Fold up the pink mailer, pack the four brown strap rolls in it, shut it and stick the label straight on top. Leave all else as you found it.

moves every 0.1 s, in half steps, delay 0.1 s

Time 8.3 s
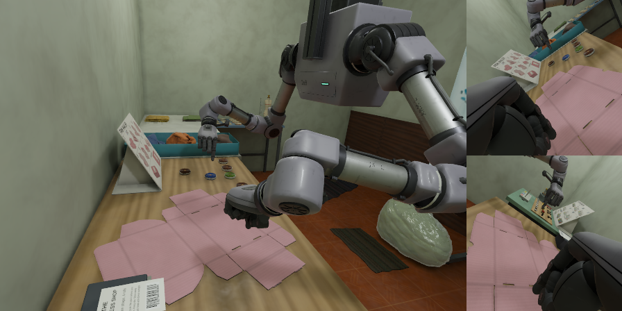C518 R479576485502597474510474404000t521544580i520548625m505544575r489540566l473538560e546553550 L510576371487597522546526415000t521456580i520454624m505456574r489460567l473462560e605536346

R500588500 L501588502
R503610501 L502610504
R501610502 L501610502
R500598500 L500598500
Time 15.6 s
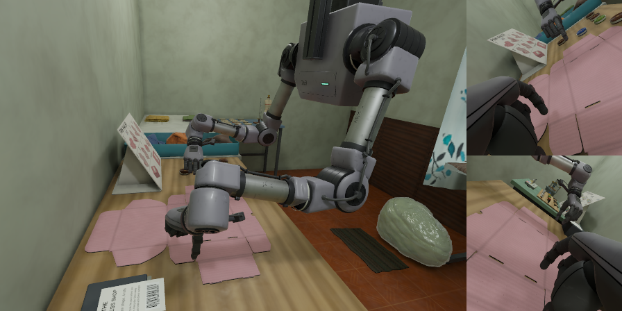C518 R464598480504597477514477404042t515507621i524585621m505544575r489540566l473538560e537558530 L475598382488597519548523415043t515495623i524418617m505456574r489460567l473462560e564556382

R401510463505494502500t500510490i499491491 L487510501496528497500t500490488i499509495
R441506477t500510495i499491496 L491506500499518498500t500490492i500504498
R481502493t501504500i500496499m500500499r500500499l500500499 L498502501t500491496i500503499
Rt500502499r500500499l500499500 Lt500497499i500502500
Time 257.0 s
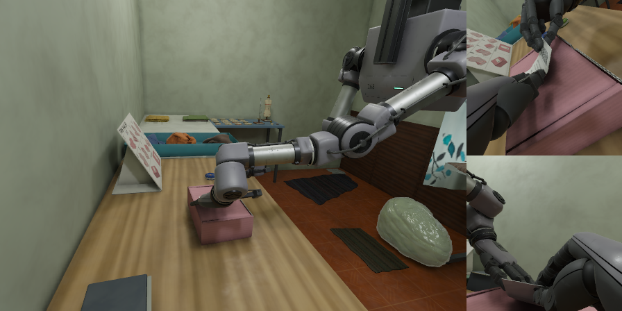C518 R497588445469549418437425479000t515540624i521551625m505551626r488543555l472540551e600559508 L492603409497600504540505408032t555396574i530356595m505343597r480354596l456377585e573529401

Rt501507498i500496499m500497499 Li500499501m500510512r500504504
Rt501500500i500500501m500499500 Lm500511512
Rt500499500m500501500 Li500502504m500512513r500503503
Ri500501500 Lm500512514r500504504
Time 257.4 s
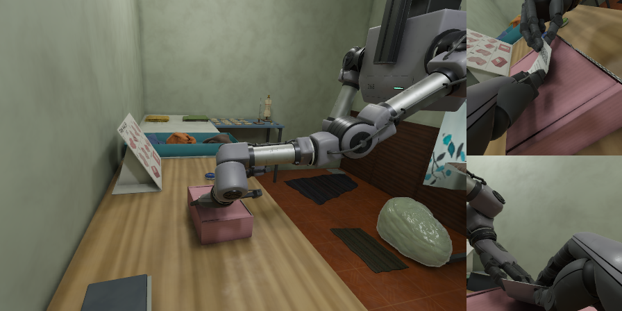C518 R497588445469549418437425479000t515540624i521552626m505551626r488543555l472540551e600559508 L492603409497600504539505408033t555396574i531354594m505343597r480355596l456377585e573529401

Rt500499500i500504501m500502500 Lm500513514
Rt500499500i500502499m500502500 Li500501500m500514515
Rt500495500i501507500m500505500r500500501 Lm500513513r500504504
Rt500490500i501511500m500510500r500498505l500499504 Li500501501m500513514r501504504
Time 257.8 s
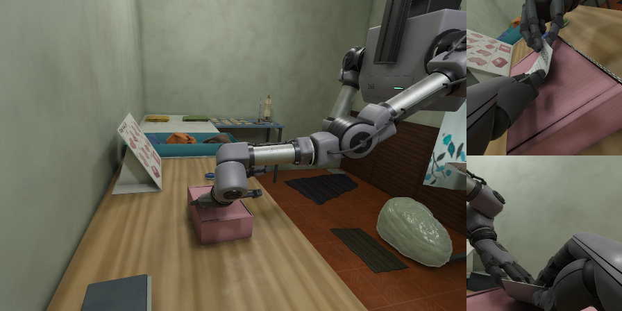C518 R497588445469549418437425479000t515538624i521554626m505553626r488543555l472540551e600559508 L492602409496600504539505408031t555396574i530356596m505344599r480356597l456377585e573529401

Rt500486500i501510500m500511500r500498507l501497505 Lm500514514r501504504
Rt500487500r500498508l501498506 Lm500516515r501504505
Rt501491499l500499505 Lm500516516
Rr500500504 Lm500516516
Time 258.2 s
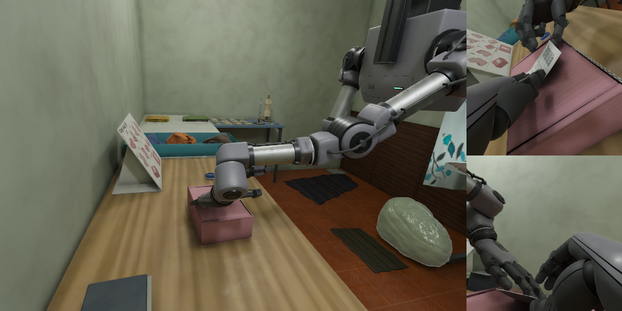C518 R497588445469549418437425479023t514526624i522564626m505564626r489541562l473538556e600559508 L492602409496600504539505408030t555396574i530357597m505345599r480356598l456377585e573529401

R504500503r500500502l500500502 Lm500516516r500502503
Rt502499500 Lm500517516
R504498503t502500501 Lr500502502
Rt502502501 Lm500518516r501504504
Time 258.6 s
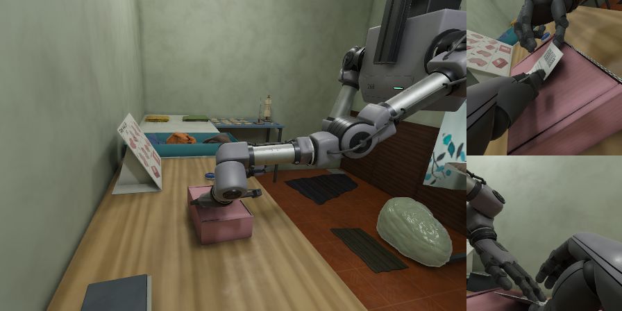C518 R496588444469549418437425479027t514522623i522564626m505565626r489540566l473538559e600559508 L491602409496600504539505408030t555396574i530357597m505345600r480356599l456377585e573529401

Lm500518516
R503500501t501503501 Lr500501501
Rt500503501 Lm500518516
R500500500t499504500
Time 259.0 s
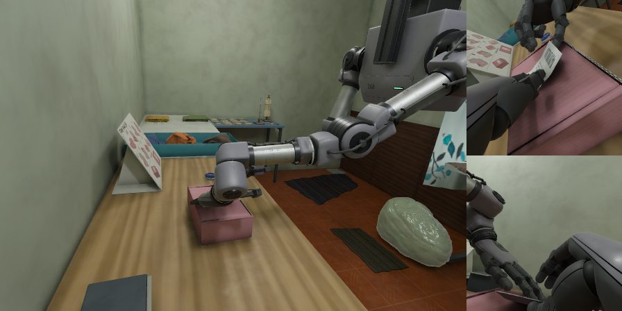C518 R497588445469549418437425479026t516524624i522564626m505565626r489540566l473538559e600559508 L491602409496600505539506408030t555396574i530357597m505346601r480357599l456377585e573529402

R505500502t499504500 Lm500518517r500501500
R513500505 Lr500501500
R519502507 Lm500519517r501500500
R519500507 Lm500519518
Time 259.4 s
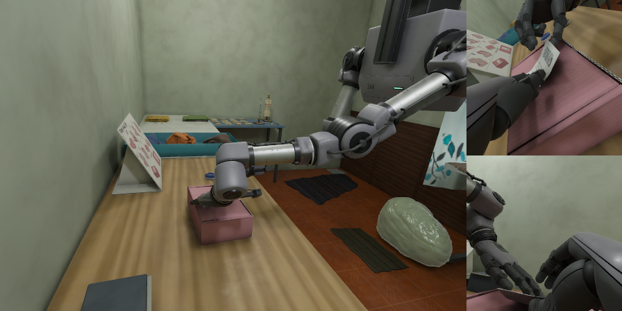C518 R497588445469549418437426479021t515528625i522564626m505565626r489540566l473538559e601559508 L491602409496600504539506408030t555396574i530357597m505345600r480356598l456377585e573529401

R521500508 Lm500520518
R526498512
R537488527 L510506498m500520519
R553476552501498502500 L507486501m500521519
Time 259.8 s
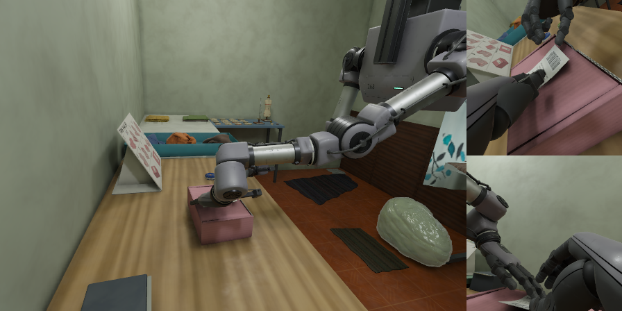C518 R502587447469549418437425479021t515529625i522564626m505565626r489540566l473538559e606561510 L491602409496600505539506408030t555396575i530357597m505345600r480356598l456377585e573529401

R555468571506494504500 L519476509r500499500
R541466582515490508500 L541474516m500519515r500499499
R522466585521484512500 L553492519
R508470583524480513500 L545516512m500507504
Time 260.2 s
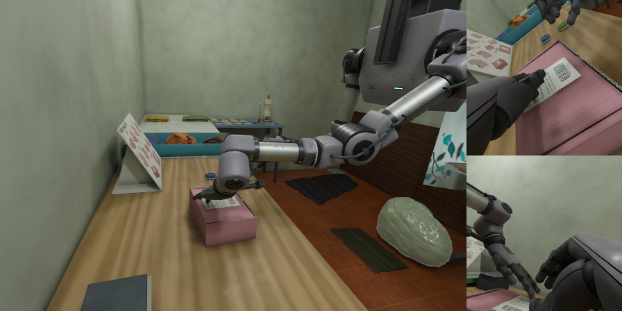C518 R511581460471552420440425473021t515529625i522564626m505565626r489540566l473538559e617562521 L495597411498600502540502409022t555396574i530357597m505361616r480355598l456377585e579536405

R498472576525480515500 L529534504m500501501
R498472576525480515500 L522548499m500502501
R502476579526480514500 L518548500m500502502
R501476581526480514500 L517540503m500503503
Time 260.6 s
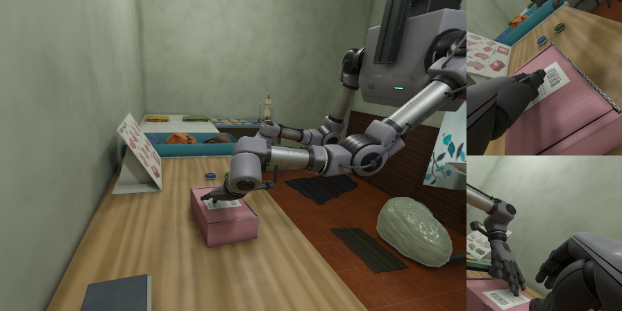C518 R512575477476563427453426451021t515529625i522564626m505565626r489540566l473538559e612558541 L500599411497600503541504409025t555396574i530357597m505356611r480355598l456377585e586542406

R501472581526480514500 L513518509m500503504
R501472577526480514500 L510490511m500506506
R501480559520486510500 L519476517m500506506
R499490531510492507500 L539472522m500506505
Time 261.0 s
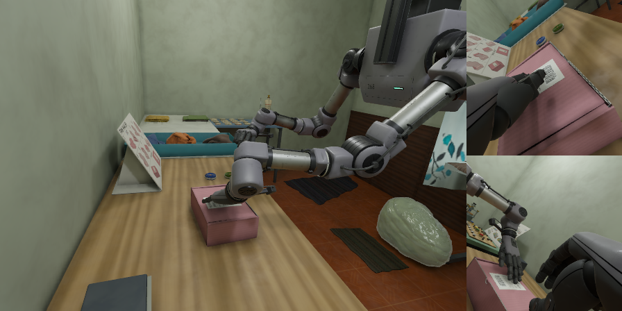C518 R512570494478574437470433432021t515529625i522564626m505565626r489540566l473538559e607550559 L501600412497600503541504409028t555396574i530357597m505349605r480355598l456377585e586542406

L548488517m500499499
R501502497500500500500 L542514509m500494494
L526530503m500493493
L513538499
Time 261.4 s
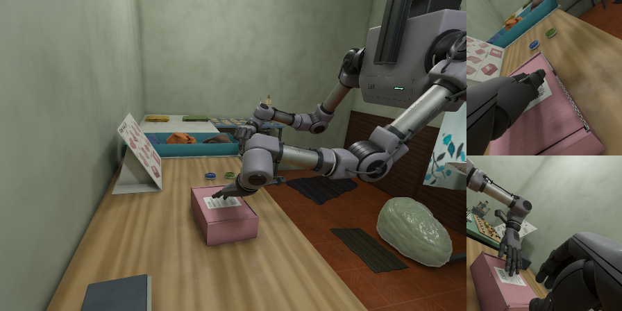C518 R512569498478577440474436428021t515529625i522564626m505565626r489540566l473538559e605547563 L509598416500600500541500409027t555396574i530357597m505351607r480355598l456377585e593548412

L505532496m500499498
hold
L504516500m500503504
Lm500505507
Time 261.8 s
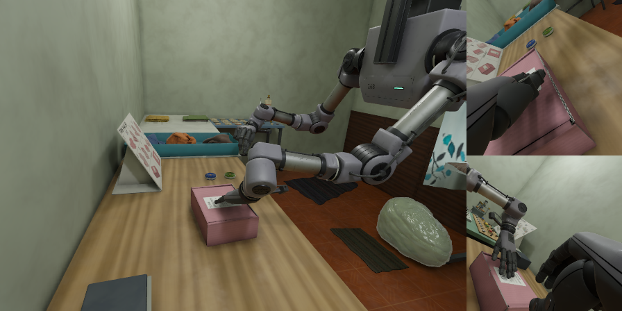C518 R512569498478577440474436428021t515529625i522564626m505565626r489540566l473538559e605547563 L510603415498600502540503408032t555396574i530356596m505343596r480353595l456377585e595549410

Lm500506508r500503503
Li500502502r500504504
Lr500504504
Rt500498500i500503500m500502500 L504490500i500502502m500507508r500503504
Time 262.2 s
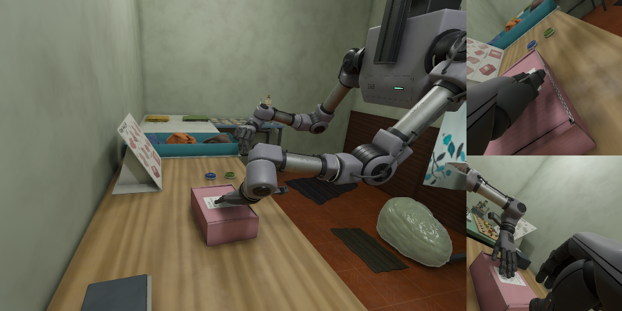C518 R512569498478577440474436428021t515529625i522564626m505565626r489540566l473538559e605547563 L510603415497600503540504409032t555396575i530356596m505343597r480354595l456377585e595549410

Rt500494500i501506500m500505500 L504450503493498494500i500502503m500507509
Rt500491500i501509500m500509500 L510426489496494497500i500500501m500507508
Rt500489500i501511500m500510500 L526424461503486501500i500499500m500501502r500499499
Rt500489500i501511500m500511500 L545444435505480502500m500498497
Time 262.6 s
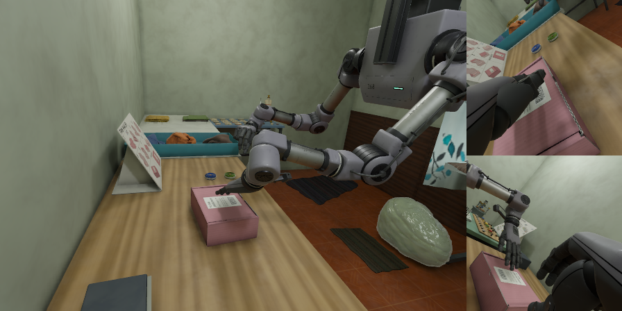C518 R512569498478577440474436428034t515522625i523572626m505572626r489540566l473538559e605547563 L512592414498600502543503410027t555396574i530357598m505350606r480357599l456377585e596549411

Rt500488500i501511500m500511500 L554458422509476505500i500499499m500497496
Rt500488500i501511500m500511500 L553466420510474507500i500500499m500499499
Rt500488500i501511500m500511500 L554468417510474507500m500501500
Rt500488500i501511500m500511500 L555468419510476507500
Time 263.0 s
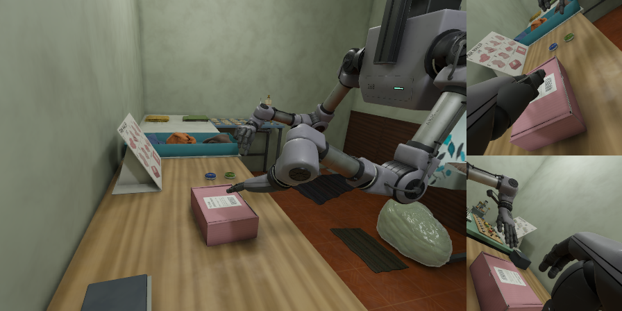C518 R512569498478577440474436428062t515508625i524586626m505585626r489540566l473538559e605547563 L523583398493600507558510419028t555396574i530357597m505349605r480356598l456377585e610556399

Rt500489499i501511499m500511499 L556466416511476506500m500498497
Rt500489499i501508500m500511499 L545472437509480505500
Rt500489498i501507500m500512499 L521486470505490502500
R499500503i500505500m500509500
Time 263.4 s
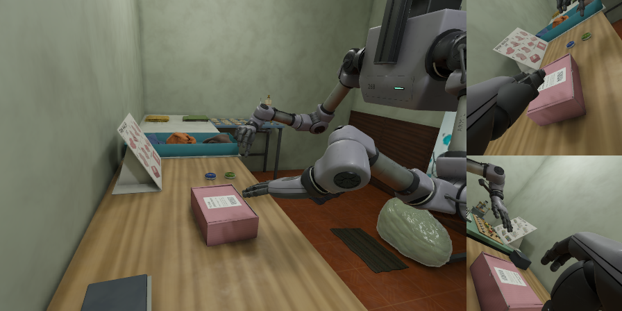C518 R512569498478577440474436428090t515494624i525599625m505599625r489540566l473538559e605547563 L532577384488599512569517430029t555396574i530357596m505347603r480356598l456377585e627556377

Ri501505499 L498502501
Ri500504499
Rt500499500
hold
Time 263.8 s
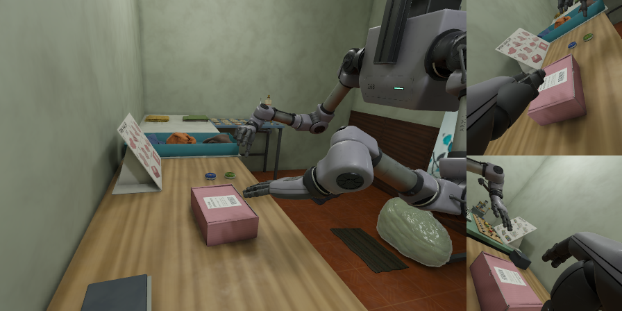C518 R512569498478577440474436428096t515488623i526606624m505606625r489540566l473538559e605547563 L532577384488598512569517430029t555396574i530357596m505347602r480356598l456377585e629556375

L499500498
R499502498
hold
hold
hold
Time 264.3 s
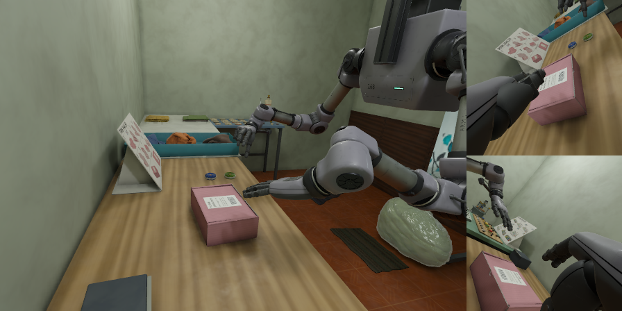C518 R512569498478577440474436428096t515488623i526606624m505606625r489540566l473538559e605547562 L532577384488598512569517430029t555396574i530357596m505347602r480356598l456377585e629555375

hold
hold
hold
hold
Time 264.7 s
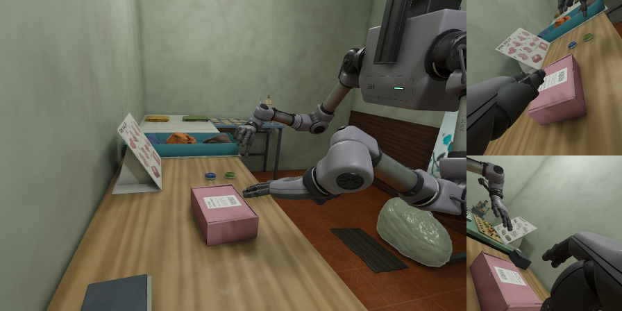C518 R512569498478577440474436428096t515488623i526606624m505606625r489540566l473538559e605547562 L532577384488598512569517430029t555396574i530357596m505347602r480356598l456377585e629555375

hold
hold
hold
hold
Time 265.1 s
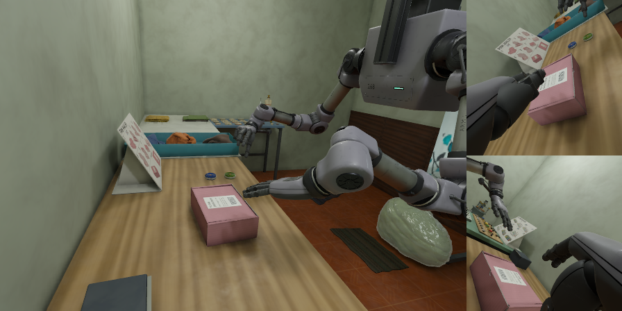C518 R512569498478577440474436428096t515488623i526606624m505606625r489540566l473538559e605547562 L532577384488598512569517430029t555396574i530357596m505347602r480356598l456377585e629555375

done
